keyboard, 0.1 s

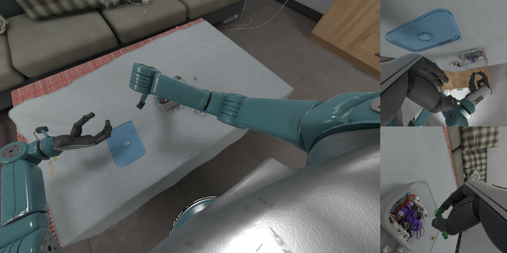R -109 457 428, 46 83 32, -58 1 81, 6, tips 17 32 124, 18 61 126, 6 45 62. L -312 419 229, 63 -38 68, -62 -78 14, 36, tips 15 -21 124, 21 -72 125, 4 -72 125. Camera 566, 0 90 44, 100 0 0

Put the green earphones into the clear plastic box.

R> x6
